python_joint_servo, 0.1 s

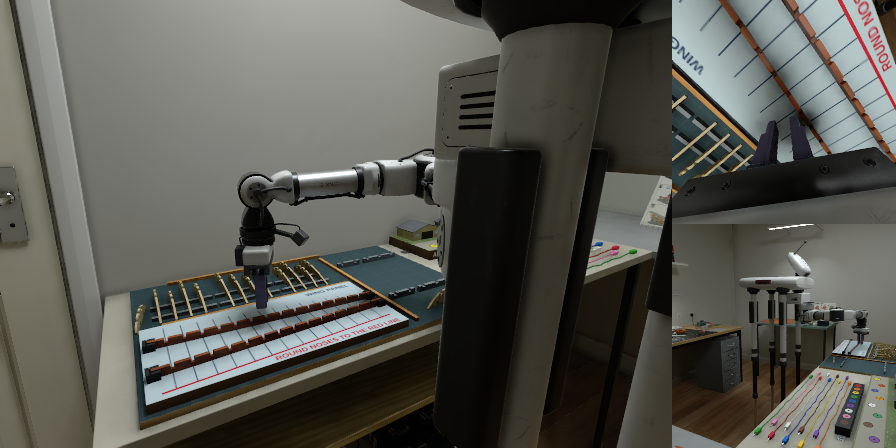R joints 41 96 -91 117 -85 87 11, 652 132 67, 0 0 -100, -91 42 0, 18. Torso joints 643. Base. Camera -5 346 388, 84 -49 -24, -51 -86 0
arm.servo_j([0.716, 1.671, -1.582, 2.049, -1.484, 1.519, 0.197])
arm.gripper.move(0.018)
torso.move(0.643)
base.move(0.000, 0.000, 0.000)

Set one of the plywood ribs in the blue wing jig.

arm.servo_j([0.639, 1.668, -1.597, 1.860, -1.488, 1.516, 0.376])
